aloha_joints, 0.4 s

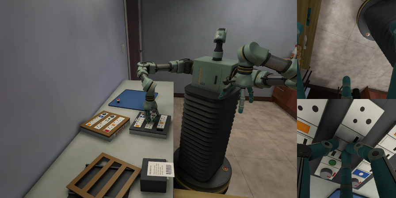R joints 93 35 -100 98 -119 97 -88, 512 -171 62, 1 1 -100, 52 -86 0, 9, tips 0 -23 146, 6 3 146, -6 3 146. L joints 117 58 -82 121 -114 138 -74, 354 280 295, 0 0 -100, 0 -100 0, 142, tips 0 82 147, 71 -41 147, -71 -41 147. Torso joints 326. Base. Camera 1161 496 658, -62 -65 -43, -72 69 -1
[2.039, 1.013, -1.436, 2.105, -1.982, 2.410, -1.297, 1.00, 0.000, 0.082, 0.147, 0.071, -0.041, 0.147, -0.071, -0.041, 0.147, 1.617, 0.616, -1.744, 1.709, -2.073, 1.690, -1.540, 0.07, 0.000, -0.023, 0.146, 0.006, 0.003, 0.146, -0.006, 0.003, 0.146, 0.326, 0.000, 0.000, 0.000]

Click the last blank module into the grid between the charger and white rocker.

[2.045, 1.015, -1.430, 2.113, -1.977, 2.414, -1.291, 1.00, 0.000, 0.082, 0.147, 0.071, -0.041, 0.147, -0.071, -0.041, 0.147, 1.697, 0.694, -1.745, 1.766, -2.040, 1.752, -1.544, 0.09, 0.000, -0.025, 0.147, 0.009, 0.004, 0.148, -0.007, 0.005, 0.147, 0.325, 0.000, 0.000, 0.000]
